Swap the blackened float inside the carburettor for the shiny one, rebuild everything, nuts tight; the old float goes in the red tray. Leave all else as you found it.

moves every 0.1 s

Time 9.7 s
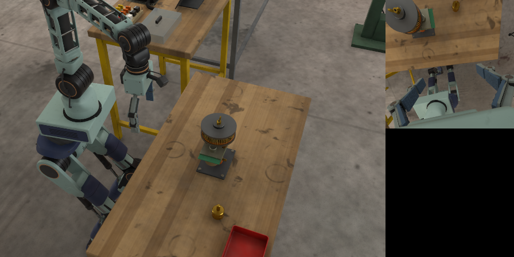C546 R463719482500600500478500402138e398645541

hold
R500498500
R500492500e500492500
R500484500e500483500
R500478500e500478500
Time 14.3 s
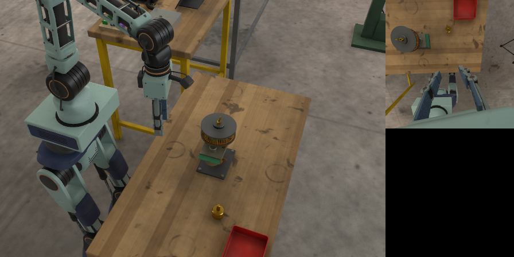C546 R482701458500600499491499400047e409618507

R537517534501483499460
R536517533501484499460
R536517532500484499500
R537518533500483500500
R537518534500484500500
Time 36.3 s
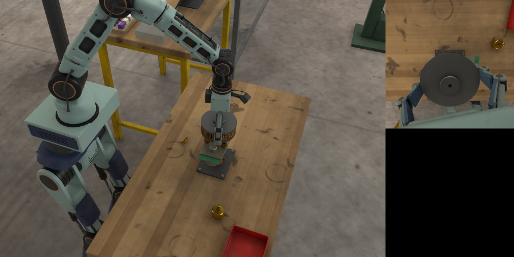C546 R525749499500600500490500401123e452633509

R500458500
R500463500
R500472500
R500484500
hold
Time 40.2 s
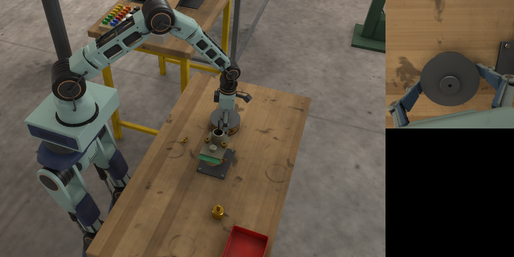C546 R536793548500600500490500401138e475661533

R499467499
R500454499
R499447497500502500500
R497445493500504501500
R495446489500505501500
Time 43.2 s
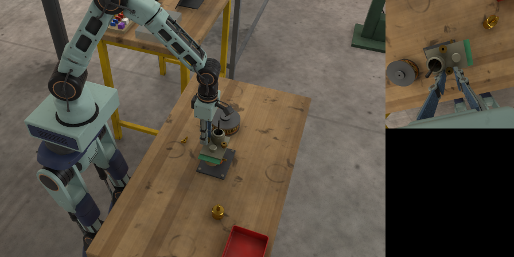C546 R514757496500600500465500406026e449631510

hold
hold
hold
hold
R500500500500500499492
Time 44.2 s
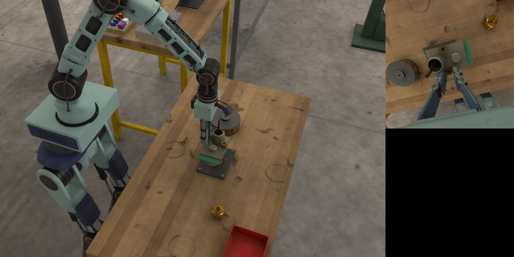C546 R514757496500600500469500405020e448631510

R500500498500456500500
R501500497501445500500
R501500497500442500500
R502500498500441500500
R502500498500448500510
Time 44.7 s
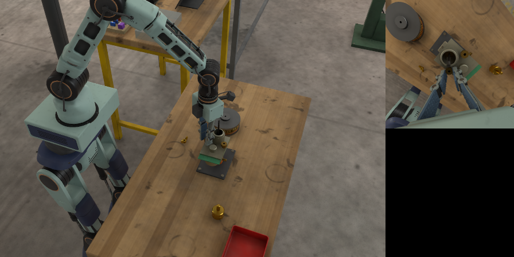C546 R514757495500600500566500425020e448631502

R501500499500481500503
R500500501500518500500
R499500502500535500500
R499500502500535500500
R504500505500523500500
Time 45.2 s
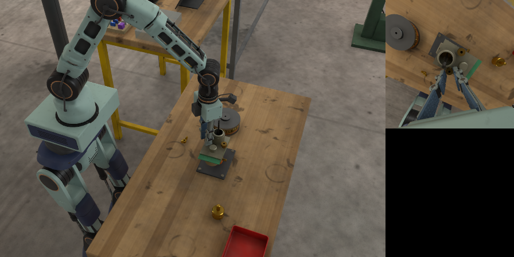C546 R515757496500600500537500407023e448631504

R509500507
R509500502
R504500496
R491500491
R480500490
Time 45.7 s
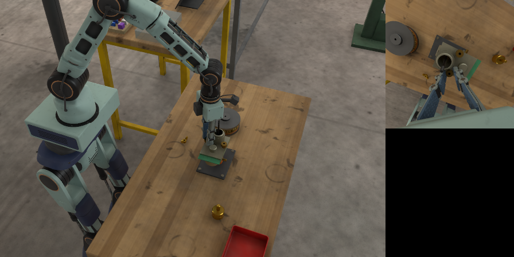C546 R515757495500600500534500406024e449632504

R482500495
R492499503
R509500510e505502507
R519500510e513507507
R518500505
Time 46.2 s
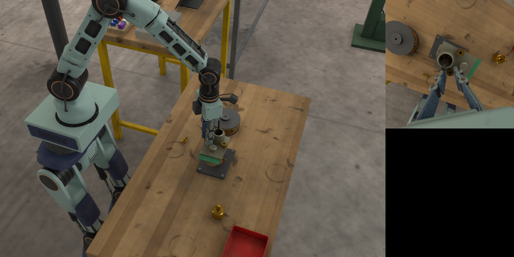C546 R516757497500600500534500406024e448631505

R507501497
R492500491
R481500490
R482500495
R492500503
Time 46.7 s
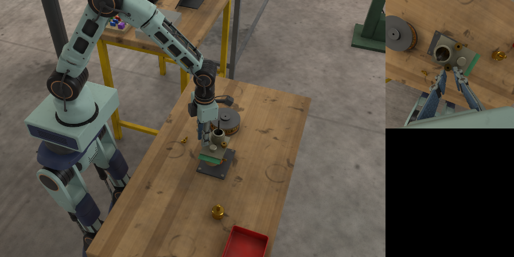C546 R511757494500600500534500406023e446630505

R509500510500500500500
R519500510
R518500505
R507500497
R492500491
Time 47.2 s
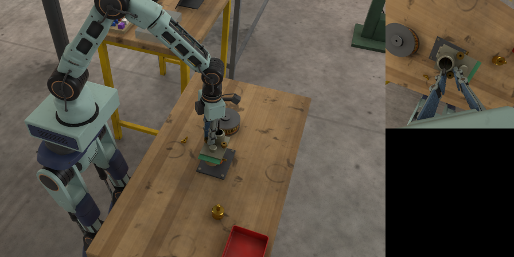C546 R517757496500600500535500406024e450632505

R480500490
R482500495
R492500503
R509500510
R519500510
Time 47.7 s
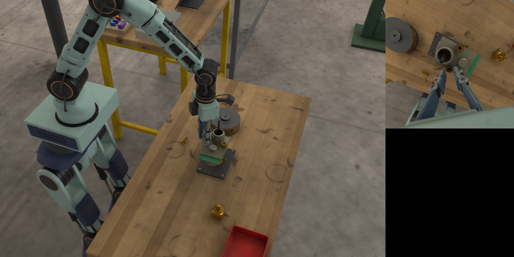C546 R512757495500600500534500406024e447630505

R519500505
R507500497
R492500491
R480500490
R482500495
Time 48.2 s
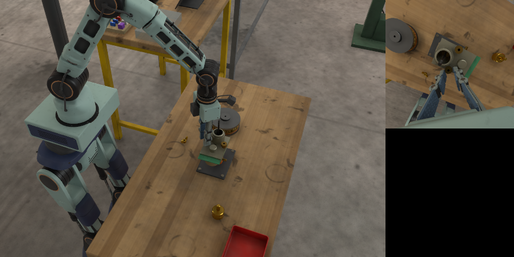C546 R512757494500600500535500406023e447631504

R492500503
R509500510
R519500510
R518500505
R507500497
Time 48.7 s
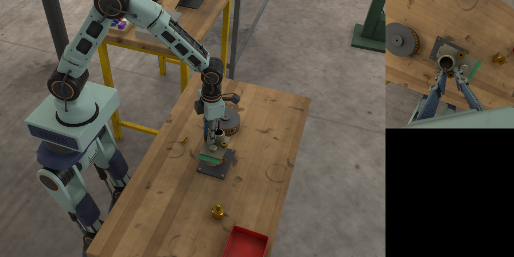C546 R517757497500600500534500406023e449632505

R492500491
R481500490
R482500495
R492499503
R509500510
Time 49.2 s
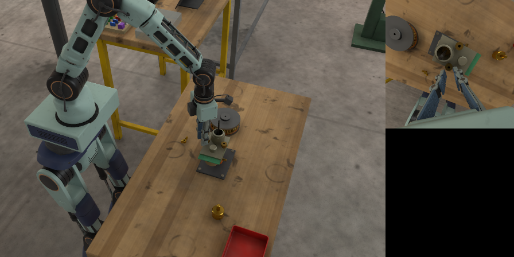C546 R512757495500600500534500406024e446630505

R520500510
R518500505
R507501496
R492500491
R480500490
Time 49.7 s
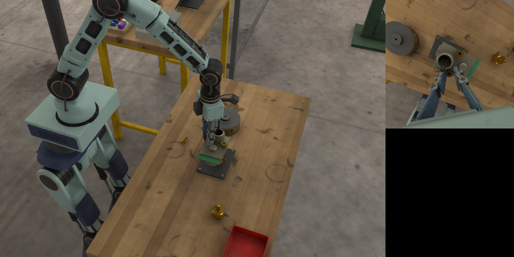C546 R516757496500600500535500406024e449632505

R482500496
R492500503
R504500505
R510500502
R509500501
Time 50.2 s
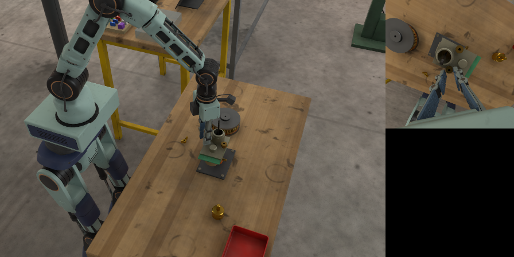C546 R514757495500600500534500406023e447630505

hold
R500500500
hold
R501500501
R505500504
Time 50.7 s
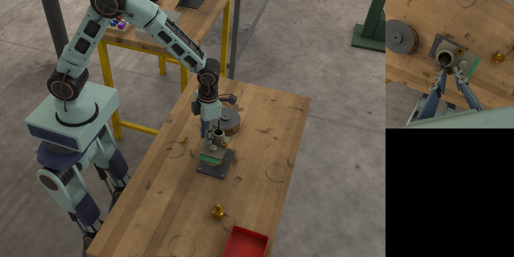C546 R515757496500600500534500406023e448631505

R509500507
R509500502
R505500496
R492500491
R480500490
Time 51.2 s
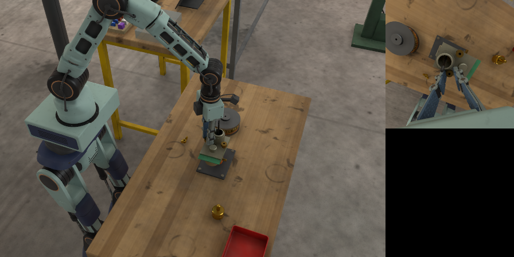C546 R515757495500600500535500406024e449632504

R482500495
R492500503
R509500510
R519500509
R518500504
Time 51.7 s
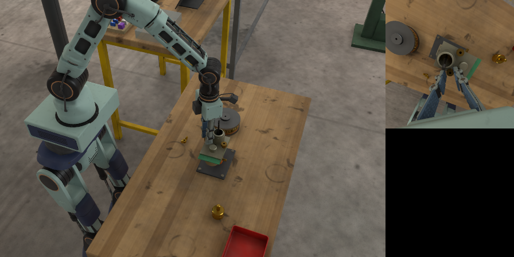C546 R516757497500600500534500406023e448631505

R507500497
R492500491
R480500490
R483499495
R493499503
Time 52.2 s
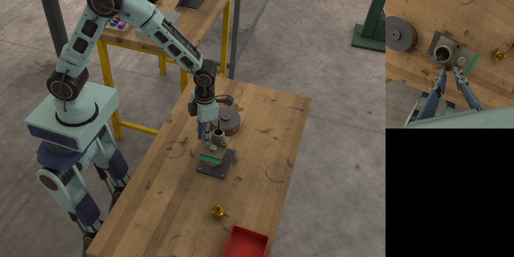C546 R511756494500600500534500406023e446630504

R509500510
R519501510
R518501505
R507500497
R491500491
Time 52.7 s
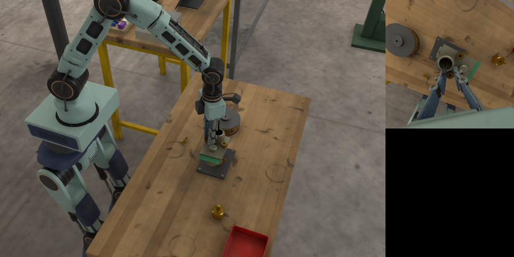C546 R517757496500600500534500406023e449632505

R480500490
R483500496
R492500503
R509500509
R520500510
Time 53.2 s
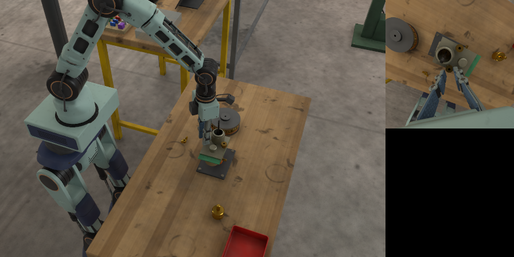C546 R514756496500600500534500406024e446630505

R518500505
R507500497
R492499491
R481500490
R482500495
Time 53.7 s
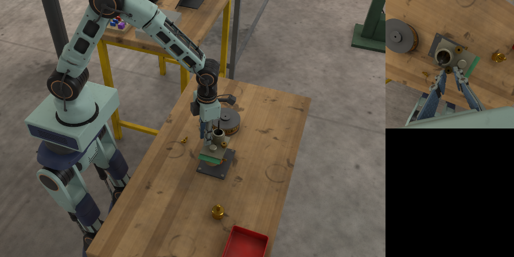C546 R513756494500600500535500406023e447630504

R492500503
R509500510
R520500510
R518500505
R507500497
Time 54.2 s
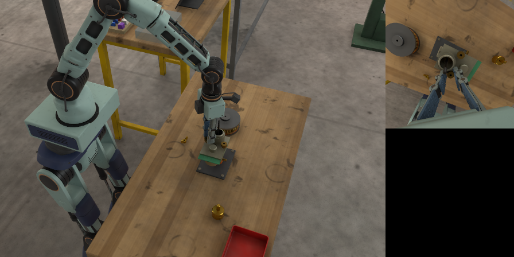C546 R517756497500600500534500406023e449632505

R492500491
R481500490
R482500495
R491500503499504500503
R504500506499521500500
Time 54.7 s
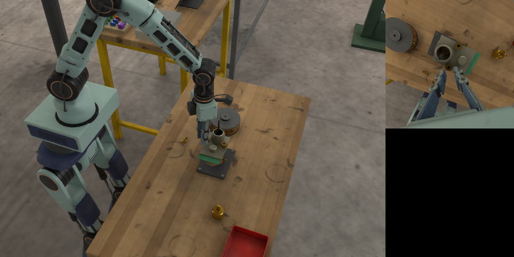C546 R511756495500600500532500405024e445629504

R510500504500539500500
R508500502500548500500
R503500502500543500487
R500500501500505500500
R500500498500464500500
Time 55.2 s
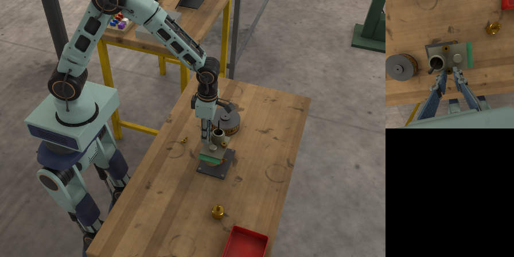C546 R514756496500600500486500401021e448630508

R500500497500445500500
R501499497500442500500
R501498498501443500492e499501489
R502497498501450500500
R501498499500469500500
